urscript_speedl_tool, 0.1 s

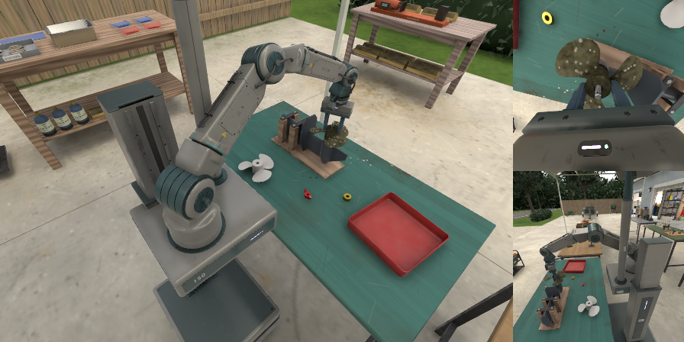R 296 627 863, 0 100 -1, -88 0 47, 46. Base. Camera 1590, -1 71 71, 100 1 0

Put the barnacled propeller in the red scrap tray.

speedl(in_tool([0.001, 0.006, -0.011, 0.01, -0.01, -1.68]), a=5)
rq_move(172)
set_base([0.000, 0.000, 0.00])
